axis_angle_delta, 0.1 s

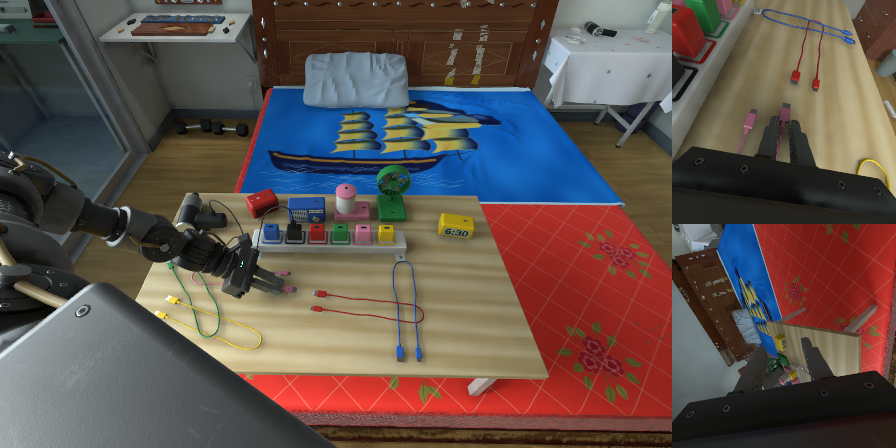R 573 -328 1007, 65 44 -62, -57 -27 -78, 47. L 399 375 777, 36 -69 -63, -88 -47 0, 15. Base. Head 31 48. Camera 118 41 1459, 57 35 -74, 52 -86 0

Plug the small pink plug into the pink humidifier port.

left position: 0.1 0.1 0.4
base: 0.0 0.0 0.0
head: -0.1 0.0
